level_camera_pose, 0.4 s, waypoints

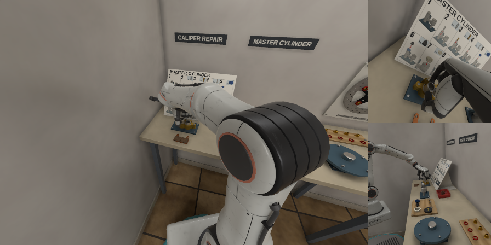R -9 516 614, 1 100 3, 44 -3 90, 15, tips 24 41 153, 25 91 157, 9 64 89, -14 61 79, -31 59 72. Camera 561, 0 65 76, 100 0 0
R498629404501600503544497590015t500500500i500500500m500500500r500500500l500500500

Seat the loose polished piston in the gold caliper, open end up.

R498624403501600503544497590018t500498500i499502500m500499503r500499502l500499502
